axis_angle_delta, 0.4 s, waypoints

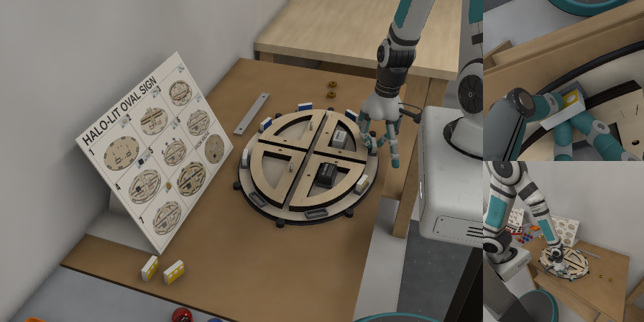R 244 -274 43, 5 0 -100, 98 18 5, 13, tips 0 -14 147, 112 -36 129, 8 12 147, -9 11 147, -112 -36 129. Base. Camera 292 849 786, 22 -77 -60, -96 -27 -1

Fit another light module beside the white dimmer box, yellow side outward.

position: 0.2 0.3 1.2; rotation: 0.10 0.05 0.99 0.8; gripper: 2.5; thumb: 0.0 -0.7 -0.1; index: 0.0 0.0 0.0; middle: 0.4 0.6 0.0; ring: -0.5 0.7 0.0; little: 0.0 0.0 0.0
base: 0.0 0.0 0.0
